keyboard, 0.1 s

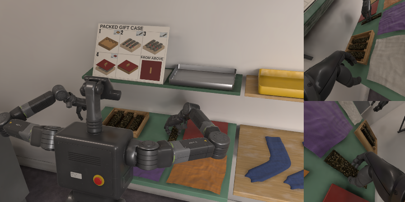R 80 1010 1365, 7 97 23, -96 0 29, 35, tips 15 21 124, 24 70 126, 7 71 125, -10 41 59, -21 40 53. L -415 899 1402, 2 100 9, -89 6 -45, 46, tips 15 -16 125, 24 -77 125, 7 -77 126, -10 -40 66, -21 -39 59. Base. Camera 1788, -2 50 86, 100 5 0

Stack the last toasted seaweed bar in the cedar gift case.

R> r4 x15
